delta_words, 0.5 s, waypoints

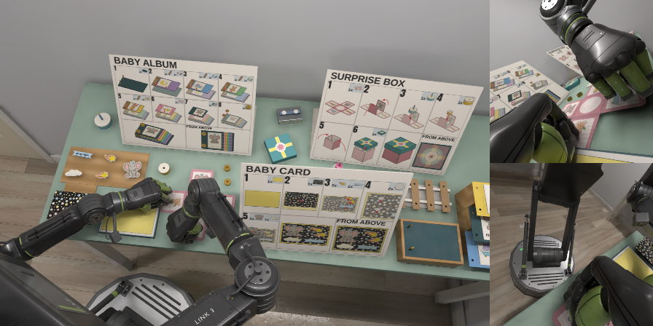R -159 1135 271, 18 98 -11, -91 12 -40, 0, tips 22 45 80, 18 46 124, 6 44 75, -10 40 66, -22 38 59. L -229 1136 392, 51 85 16, -75 52 -41, 0, tips 22 -44 80, 17 -49 125, 6 -44 75, -10 -40 66, -22 -39 59. Base. Camera 1147, 0 91 42, 100 0 0

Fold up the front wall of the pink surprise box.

R right 2 down 1 away 12 tipaway 0t500500500i499501500m500500501r500500500l500500500 L right 1 down 4 near 1 tipaway 0t500500500i500501500m500500500r500500500l500500500 B500500500
